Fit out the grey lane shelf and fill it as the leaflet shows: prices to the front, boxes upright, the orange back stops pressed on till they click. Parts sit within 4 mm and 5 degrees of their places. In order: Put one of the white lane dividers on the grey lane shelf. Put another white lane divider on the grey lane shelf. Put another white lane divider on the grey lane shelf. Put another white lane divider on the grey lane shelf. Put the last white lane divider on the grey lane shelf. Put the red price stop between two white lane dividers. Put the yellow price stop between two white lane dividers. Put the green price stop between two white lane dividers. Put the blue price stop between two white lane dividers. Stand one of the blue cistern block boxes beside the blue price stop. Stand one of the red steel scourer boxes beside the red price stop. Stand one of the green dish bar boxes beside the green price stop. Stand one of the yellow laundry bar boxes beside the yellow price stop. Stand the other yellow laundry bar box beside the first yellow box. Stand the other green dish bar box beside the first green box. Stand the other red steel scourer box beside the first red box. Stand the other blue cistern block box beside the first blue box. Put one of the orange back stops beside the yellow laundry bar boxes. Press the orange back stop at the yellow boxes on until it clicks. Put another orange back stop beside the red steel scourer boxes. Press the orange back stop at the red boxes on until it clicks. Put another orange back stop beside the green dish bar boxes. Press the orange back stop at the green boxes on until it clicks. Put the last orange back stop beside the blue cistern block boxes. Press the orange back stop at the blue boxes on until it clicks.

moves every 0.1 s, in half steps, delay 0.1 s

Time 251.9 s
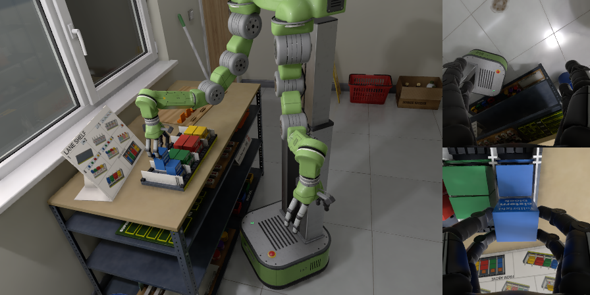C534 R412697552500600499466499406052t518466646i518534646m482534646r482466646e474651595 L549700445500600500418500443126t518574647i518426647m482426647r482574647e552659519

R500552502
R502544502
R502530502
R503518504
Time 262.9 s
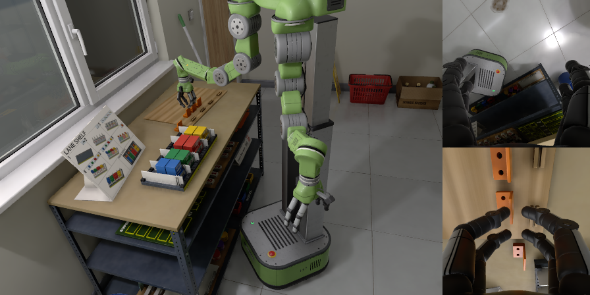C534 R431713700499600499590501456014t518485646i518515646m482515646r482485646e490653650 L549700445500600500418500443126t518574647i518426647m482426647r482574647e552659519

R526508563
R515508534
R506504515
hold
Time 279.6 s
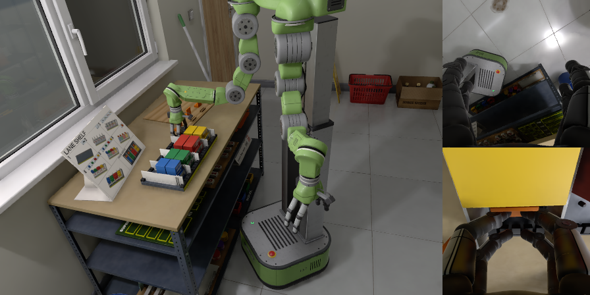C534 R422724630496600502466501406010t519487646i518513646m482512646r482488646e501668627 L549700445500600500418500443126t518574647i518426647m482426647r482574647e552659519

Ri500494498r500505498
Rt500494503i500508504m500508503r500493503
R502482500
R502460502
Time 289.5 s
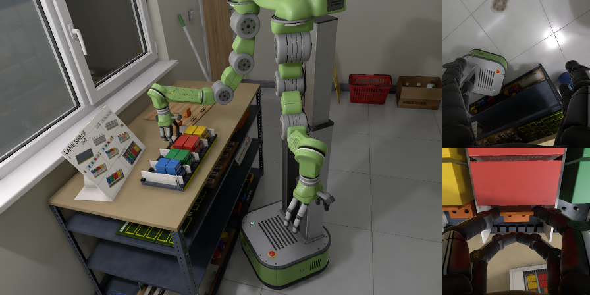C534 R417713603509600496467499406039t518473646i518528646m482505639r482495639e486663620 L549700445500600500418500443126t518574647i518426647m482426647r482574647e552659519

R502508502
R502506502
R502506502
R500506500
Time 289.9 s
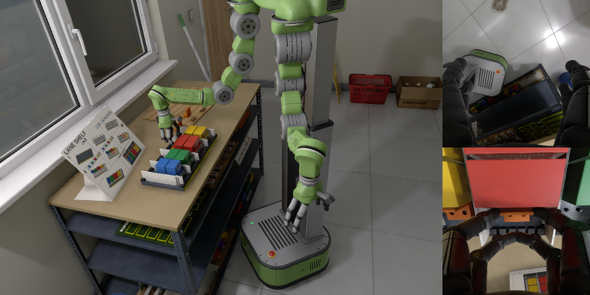C534 R417715603509600496467499406039t518473646i518528646m482505639r482495639e486664620 L549700445500600500418500443126t518574647i518426647m482426647r482574647e552659519

R502506500
R502508502
R502508502
R500508502
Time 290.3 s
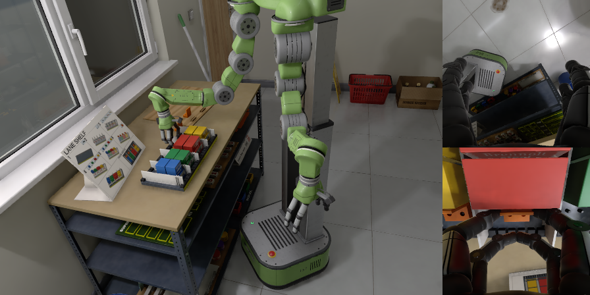C534 R417716603509600496467499406039t518473646i518528646m482505639r482495639e486664620 L549700445500600500418500443126t518574647i518426647m482426647r482574647e552659519

R500508502
hold
hold
hold
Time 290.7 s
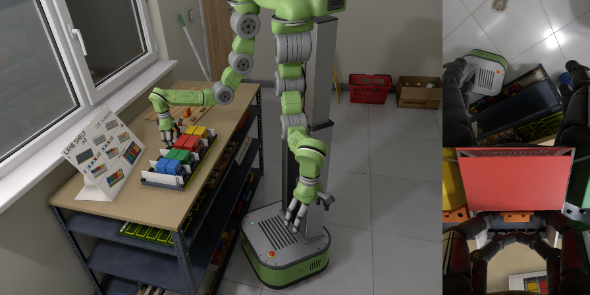C534 R417718603509600496467499406039t519473646i518528646m482505639r482495639e486664620 L549700445500600500418500443126t518574647i518426647m482426647r482574647e552659519

Rt500530489i500458481m500483491r500517491
Rt500514496i500479494m500492496r500508496
Rt500499500i500500501m500499500r500501500
Ri500501500m500501500r500499500
Rt500499500i500501500m500501500r500499500
Rt500499500i500501500m500502500r500498500
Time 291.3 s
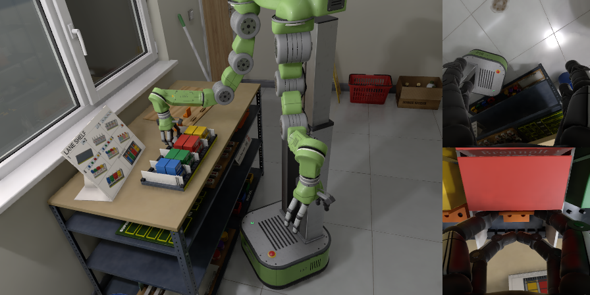C534 R417718603509600496467499406043t519471646i518530647m482507640r482493640e486664620 L549700445500600500418500443126t518574647i518426647m482426647r482574647e552659519

Rt500497500i500503500m500503500r500497500
Rt500492500i500507500m500517504r500483504
Rm500521505r500479505
Rt500497500i500503500m500520505r500480505
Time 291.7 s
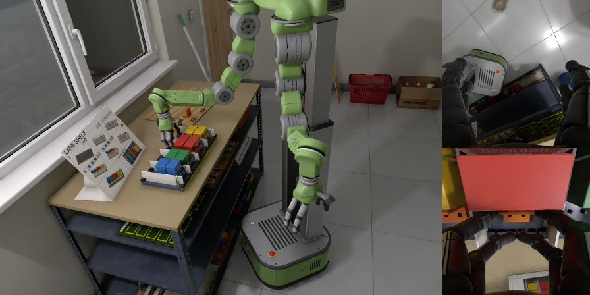C534 R417718603509600496467499406050t519468646i518533647m482511641r482489641e486664620 L549700445500600500418500443126t518574647i518426647m482426647r482574647e552659519

Rt500502500i500499500m500513503r500487503
Ri500497500
R502498502i500497500
R500496502500500502500m500502500r500498500
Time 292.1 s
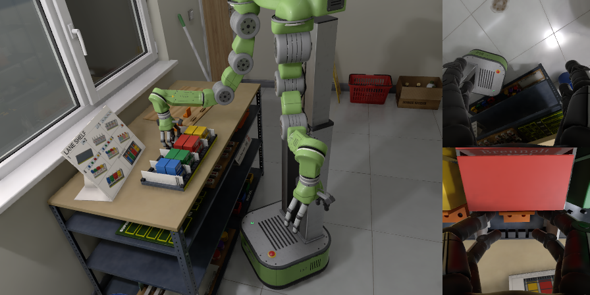C534 R417718603509600496467499406054t519466646i518536647m482531646r482469646e486664620 L549700445500600500418500443126t518574647i518426647m482426647r482574647e552659519

R496496503501502506500
R492498503503502510500
R493500505503502510500t500501500i500499500m500499500r500501500
R495500505503500510500t500506500i500493500m500493500r500507500
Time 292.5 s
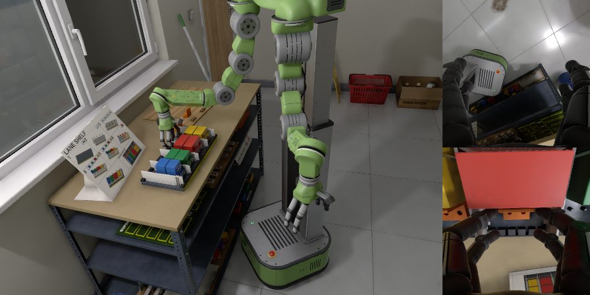C534 R416718604505600497466499406052t519466646i518534647m482533646r482467646e488665620 L549700445500600500418500443126t518574647i518426647m482426647r482574647e552659519

R493498505503500510500t500512500i500488500m500488500r500512500
R492498503505502509500t500512500i500488500m500488500r500512500
R492500503505502509500t500512500i500487500m500488500r500512500
R496502503503500508500t500501500i500497499m500498500r500502500
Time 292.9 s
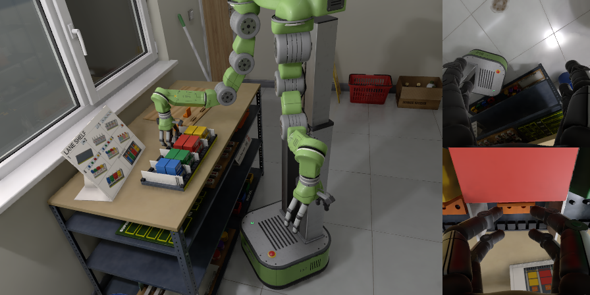C534 R414718604499600500466500406032t519477646i518524647m482524646r482476647e489666620 L549700445500600500418500443126t518574647i518426647m482426647r482574647e552659519

R500506502t500510497i500485495m500486495r500515495
R502510502t500503500i500497500m500497500r500503500
R502512502i500497501m500497501r500503501
R500510502t500500501i500500501m500500501r500500501
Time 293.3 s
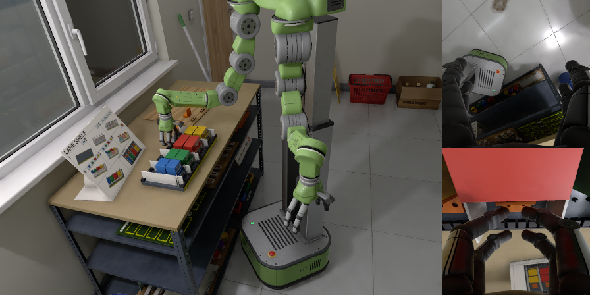C534 R413719604495600502466500406011t519486645i518513644m482513644r482488644e491666620 L549700445500600500418500443126t518574647i518426647m482426647r482574647e552659519

R500510502t500512495i500482492m500482492r500518492
R500510502t500501500i500499500m500499500r500501500
R502510502t500506498i500491497m500492497r500509497
R502510502t500495503i500509504m500507504r500492504
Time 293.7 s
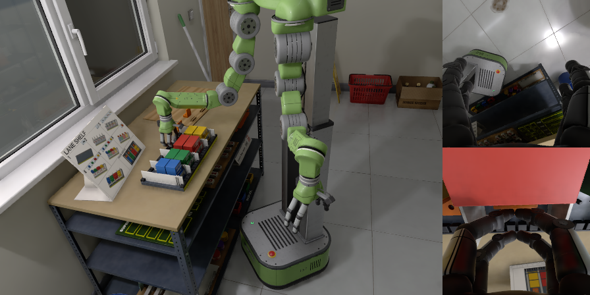C534 R413722605496600502466500406000t519491644i518505643m482507643r482494643e491666620 L549700445500600500418500443126t518574647i518426647m482426647r482574647e552659519

R502512502
R502512502
R502510502r500497501
R502514502
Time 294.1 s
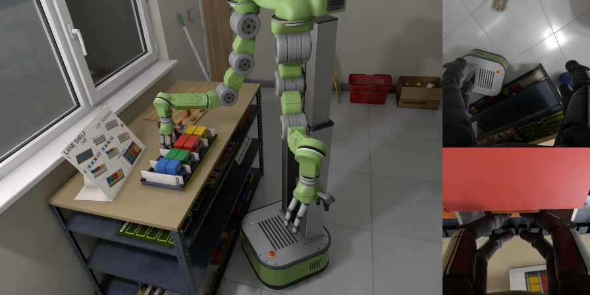C534 R413724605495600502466500406009t519488646i518512646m482513647r482487647e491667620 L549700445500600500418500443126t518574647i518426647m482426647r482574647e552659519

R502518502t499498501m500501500
R502522502t499498501i500503502
R500524502t499497502
R500528502i500504502
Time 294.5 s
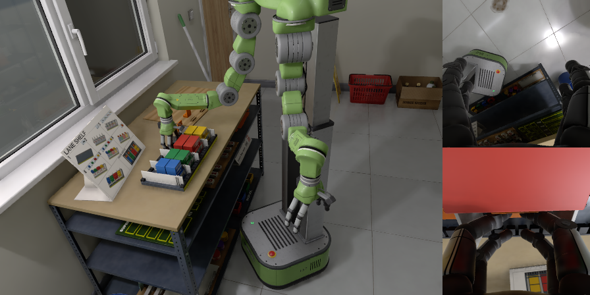C534 R413724604495600502465500406009t519487645i518512645m482514647r482486647e490666620 L549700445500600500418500443126t518574647i518426647m482426647r482574647e551659519

R498502502
Ri500505503
Rt500496502i500505502
Ri500503501
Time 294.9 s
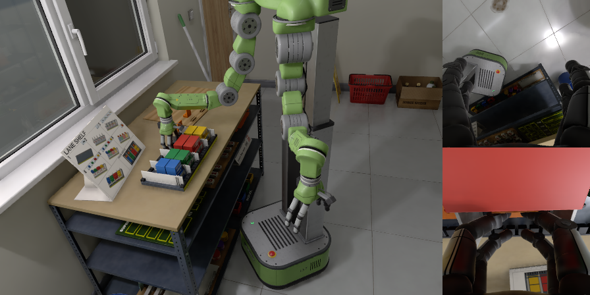C534 R413724604496600502466500406012t518486647i518514647m482514647r482486647e490666620 L549700445500600500418500443126t518574647i518426647m482426647r482574647e552659519

hold
Rt500498501
R503496504
R505476503
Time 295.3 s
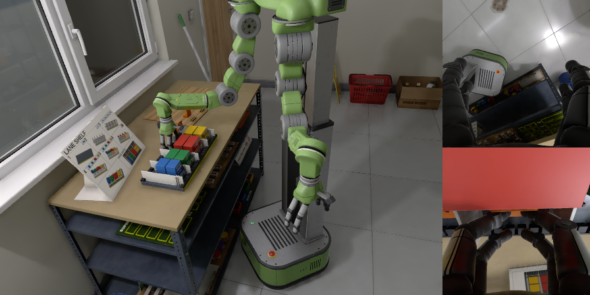C534 R413724604496600502466500406012t518486647i518514647m482514647r482486647e490666620 L549700445500600500418500443126t518574647i518426647m482426647r482574647e552659519

R502450502i500501501
R502430502t500501499i500499499
R502434502t500502499i500498499
R502462502
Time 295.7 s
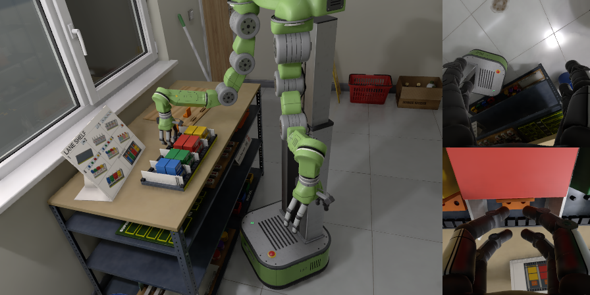C534 R413715605495600502466500406016t518484648i518516648m482514647r482486647e490666620 L549700445500600500418500443126t518574647i518426647m482426647r482574647e551659519

hold
hold
hold
hold
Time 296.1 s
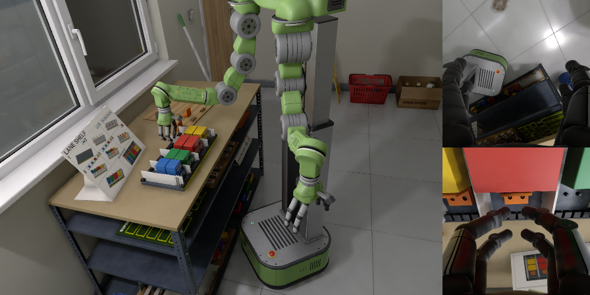C534 R413710605495600502466500406013t518486647i518515647m482514647r482486647e489665620 L549700445500600500418500443126t518574647i518426647m482426647r482574647e552659519

hold
R503498504
hold
hold
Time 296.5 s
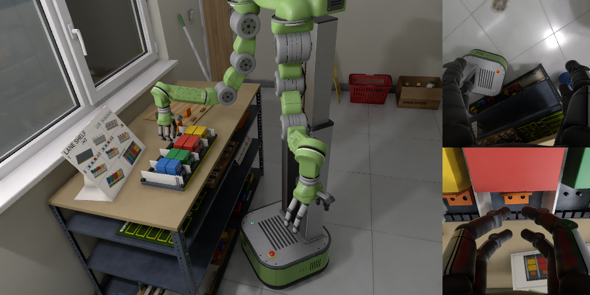C534 R413710605495600502466500406013t518486647i518515647m482514647r482486647e489665620 L549700445500600500418500443126t518574647i518426647m482426647r482574647e552659519

R500500502
hold
R501498510
R504496526500502500500
R507496549500502498500t500496500i500504500m500504500r500496500
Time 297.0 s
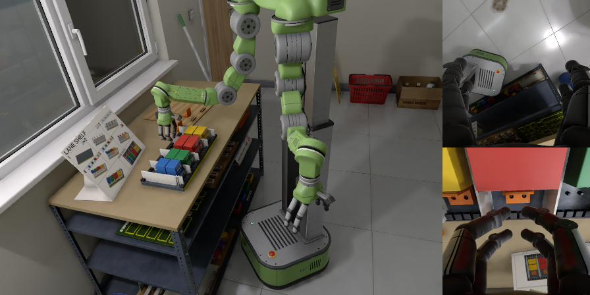C534 R413710606495600502466500406013t518486647i518515647m482514647r482486647e489665620 L549700445500600500418500443126t518574647i518426647m482426647r482574647e552659519

R512498579497502496500t500490500i500509500m500510500r500490500
R513500603497504496500t500485500i500514500m500515500r500485500
R516502619497504496500t500483500i500517500m500518500r500482500
R515504627499504496500t500487500i500515500m500515500r500485500
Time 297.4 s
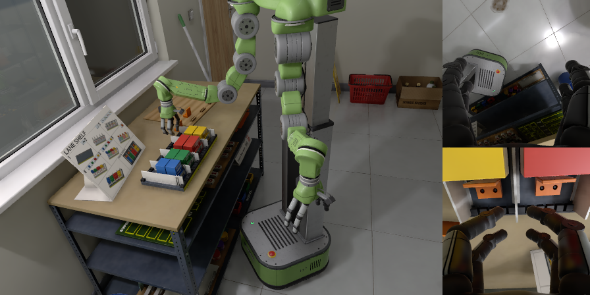C534 R415710623498600500463499407034t518474647i518524647m482525647r482476647e491665625 L549700445500600500418500443126t518574647i518426647m482426647r482574647e552659519

R517504629499504496500
R515504629499506494500
R517504629499506494500
R517504629499504496500
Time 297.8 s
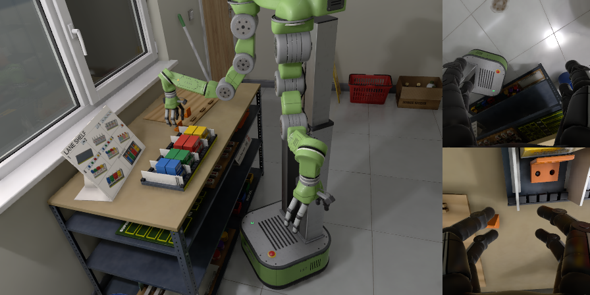C534 R418711650501600498460499408056t518464647i518536647m482536647r482464647e491665632 L549700445500600500418500443126t518574647i518426647m482426647r482574647e552659519

R516504631501504496500
R515504629501504494500
R517504629499504494500
R517504625499504496500
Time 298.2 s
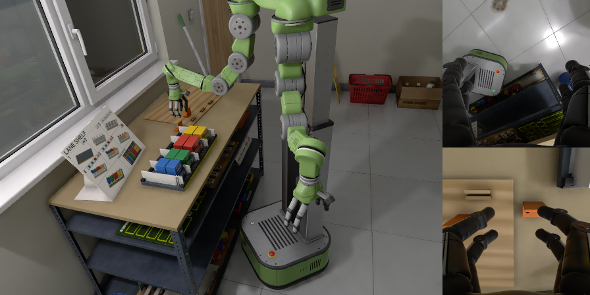C534 R421712676505600497458499409057t518464647i518536647m482537647r482464647e487662642 L549700445500600500418500443126t518574647i518426647m482426647r482574647e552659519

R515504615501504496500
R512506595502504498500
R510510565502502498500
R506510538502502500500
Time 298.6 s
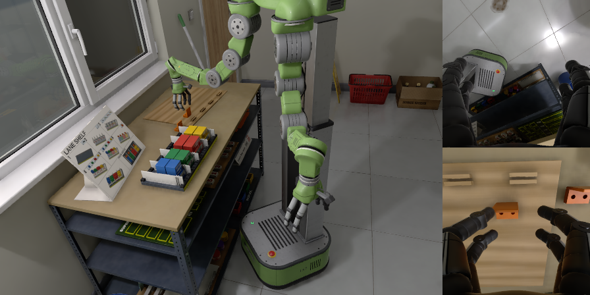C534 R424714698507600495455499411057t518464647i518537647m482537647r482464647e481656654 L549700445500600500418500443126t518574647i518426647m482426647r482574647e552659519

R502504516
hold
hold
hold
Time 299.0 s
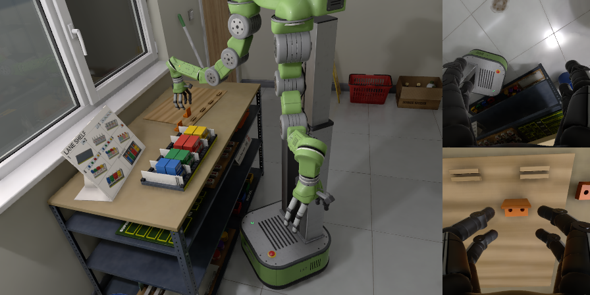C534 R424715702507600496455500411057t518464647i518537647m482537647r482464647e480655657 L549700445500600500418500443126t518574647i518426647m482426647r482574647e552659519

hold
R504498497
hold
hold
hold
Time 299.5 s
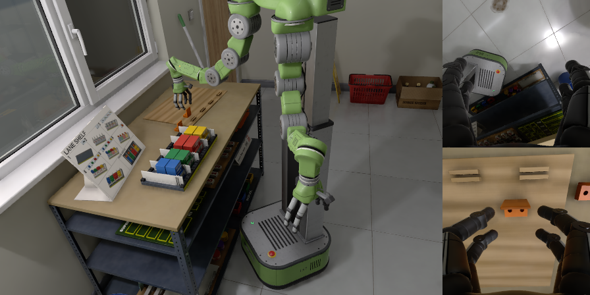C534 R424715701507600496455500411057t518464647i518537647m482537647r482464647e480655656 L549700445500600500418500443126t518574647i518426647m482426647r482574647e552659519

R502510500
R502520500
R504526499
R502522500500498500500t500503500i500497500m500497500r500503500
R504514499t500509500i500492500m500491500r500509500
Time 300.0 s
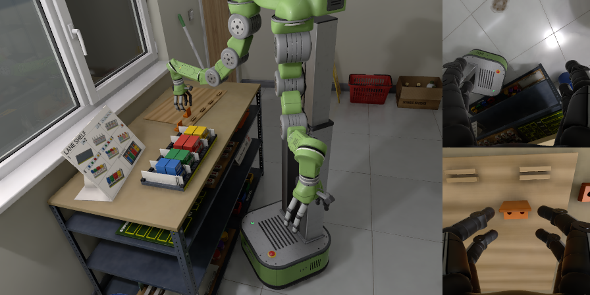C534 R424719701508600496455500411057t518464647i518537647m482537647r482464647e480656656 L549700445500600500418500443126t518574647i518426647m482426647r482574647e552659519

R502504500500500500500t500513500i500488500m500488500r500512500
Rt500513500i500488500m500488500r500512500
Rt500502500i500499500m500496500r500501500
Rt500512495i500482494m500486495r500514495
